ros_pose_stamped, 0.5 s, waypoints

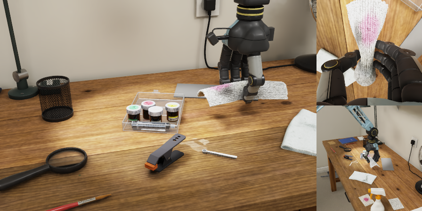R 788 193 76, 2 0 -100, 100 -1 2, 29, tips 0 -32 176, 30 21 178, 0 21 178, -30 21 178. Camera 27 599 419, 88 -22 -42, -25 -97 -2
pose: {position: {x: 0.7877, y: 0.1934, z: 0.0756}, orientation: {x: 0.711, y: 0.703, z: 0.010, w: 0.006}}
gripper: {position: 0.0291}
thumb: {thumb_x: 0.0000, thumb_y: -0.0317, thumb_z: 0.1755}
index: {index_x: 0.0303, index_y: 0.0211, index_z: 0.1780}
middle: {middle_x: 0.0000, middle_y: 0.0207, middle_z: 0.1776}
ring: {ring_x: -0.0303, ring_y: 0.0212, ring_z: 0.1781}

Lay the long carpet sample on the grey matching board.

pose: {position: {x: 0.9124, y: 0.1909, z: 0.0774}, orientation: {x: 0.804, y: 0.594, z: 0.009, w: 0.007}}
gripper: {position: 0.0298}
thumb: {thumb_x: 0.0000, thumb_y: -0.0327, thumb_z: 0.1755}
index: {index_x: 0.0303, index_y: 0.0204, index_z: 0.1778}
middle: {middle_x: 0.0000, middle_y: 0.0201, middle_z: 0.1768}
ring: {ring_x: -0.0303, ring_y: 0.0203, ring_z: 0.1776}
